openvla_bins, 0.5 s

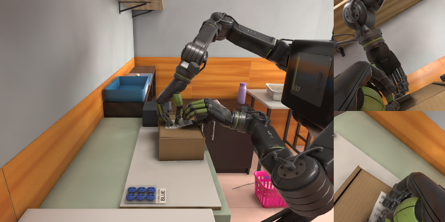R 21 35 735, 21 94 28, -98 21 3, 5, tips 15 36 124, 20 55 125, 4 56 124, -13 60 122, -28 61 109. L 72 22 747, -88 36 32, 46 83 32, 16, tips 15 -30 124, 21 -61 125, 4 -62 125, -13 -62 122, -28 -64 109. Base. Camera 384, 1 -94 -34

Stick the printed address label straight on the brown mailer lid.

128 128 129 128 128 128 41 128 128 128 128 131 128 128 129 128 128 128 128 128 128 128 133 126 128 128 128 128 42 128 126 128 128 128 128 128 128 128 128 128 128 128 128 128 128 128 128
